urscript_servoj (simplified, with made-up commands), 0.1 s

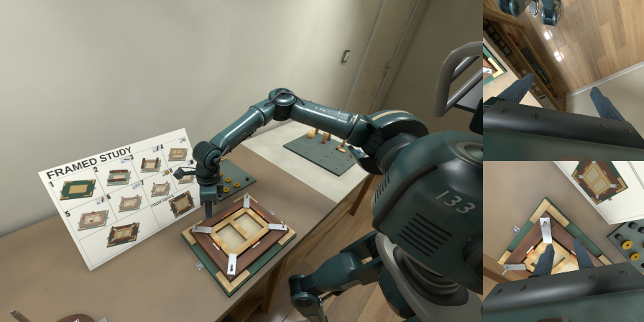R joints 99 32 -113 80 -79 74 38, 542 -190 901, 1 0 -100, 12 -99 0, 38. L joints -19 123 29 124 119 -78 44, 349 290 1057, 0 0 -100, 0 100 0, 110. Torso joints 381. Base. Camera 482 296 1432, -6 -82 -57, -100 3 6
right: servoj([1.7220, 0.5577, -1.9697, 1.3880, -1.3867, 1.2834, 0.6567])
right: rq_move(167)
left: servoj([-0.3371, 2.1467, 0.5037, 2.1573, 2.0835, -1.3613, 0.7725])
left: rq_move(0)
set_torso([0.381])
set_base([0.000, 0.000, 0.0000])

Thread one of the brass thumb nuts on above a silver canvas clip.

right: servoj([1.7812, 0.6874, -1.9768, 1.4142, -1.3631, 1.3399, 0.2675])
right: rq_move(162)
left: servoj([-0.3385, 2.1469, 0.5034, 2.1574, 2.0825, -1.3602, 0.7728])
